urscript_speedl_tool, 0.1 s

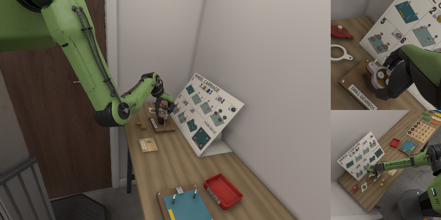R 44 449 802, 0 100 0, 84 0 54, 56, tips 15 11 124, 24 82 125, 6 82 125, -10 40 66. Base. Camera 533, 6 47 88, 99 -12 0

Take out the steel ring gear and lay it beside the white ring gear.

speedl(in_tool([0.000, 0.000, 0.000, 0.00, 0.00, 0.00]), a=5)
rq_move(115)
set_thumb([0.000, 0.000, 0.000])
set_index([0.000, -0.013, 0.000])
set_middle([0.000, -0.014, 0.000])
set_ring([0.000, 0.000, 0.000])
set_base([0.000, 0.000, 0.00])
